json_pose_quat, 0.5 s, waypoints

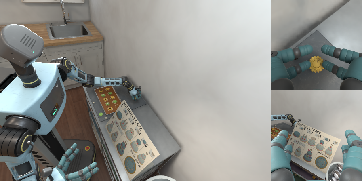R 329 -267 399, 63 77 -7, 76 -60 26, 112, tips 19 -66 131, 19 66 131, -19 66 131, -19 -66 131. L 624 374 58, 65 -14 -75, -21 -98 0, 13, tips 19 15 108, 19 -14 107, -19 -19 110, -19 19 110. Base. Camera 455 -445 988, 10 70 -71, 99 -1 14
{"right": {"position": [0.329, -0.267, 0.399], "rotation": [0.207, -0.615, -0.397, -0.649], "gripper": 0.112, "thumb": [0.019, -0.066, 0.131], "index": [0.019, 0.066, 0.131], "middle": [-0.019, 0.066, 0.131], "ring": [-0.019, -0.066, 0.131]}, "left": {"position": [0.624, 0.374, 0.058], "rotation": [0.038, 0.929, -0.101, 0.354], "gripper": 0.013, "thumb": [0.019, 0.015, 0.108], "index": [0.019, -0.014, 0.107], "middle": [-0.019, -0.019, 0.110], "ring": [-0.019, 0.019, 0.110]}, "base": [0.000, 0.000, 0.000]}

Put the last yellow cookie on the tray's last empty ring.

{"right": {"rotation": [0.206, -0.615, -0.397, -0.650]}, "left": {"position": [0.483, 0.301, 0.060], "rotation": [0.071, 0.915, -0.190, 0.348], "index": [0.019, -0.015, 0.107], "middle": [-0.019, -0.015, 0.108], "ring": [-0.019, 0.015, 0.107]}}
